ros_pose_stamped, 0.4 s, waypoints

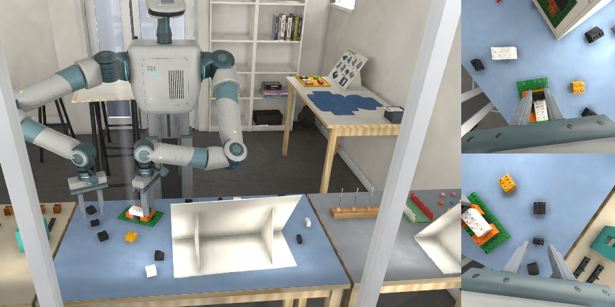R 455 -298 49, -1 0 -100, 34 -94 0, 52. L 458 -88 55, 0 0 -100, 90 -44 0, 31. Base. Camera 1714 17 934, -88 15 -45, 15 99 3
right_pose: {position: {x: 0.4546, y: -0.2980, z: 0.0491}, orientation: {x: -0.985, y: -0.173, z: 0.004, w: 0.001}}
right_gripper: {position: 0.0519}
left_pose: {position: {x: 0.4578, y: -0.0875, z: 0.0546}, orientation: {x: -0.850, y: -0.527, z: 0.000, w: 0.001}}
left_gripper: {position: 0.0306}
base: {forward: 0.0000, left: 0.0000, turn_left: 0.000}

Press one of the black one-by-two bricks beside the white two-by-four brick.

left_pose: {position: {x: 0.4573, y: -0.0894, z: 0.0482}, orientation: {x: -0.850, y: -0.527, z: 0.000, w: 0.000}}
left_gripper: {position: 0.0000}
base: {forward: 0.0001, left: 0.0001, turn_left: 0.000}
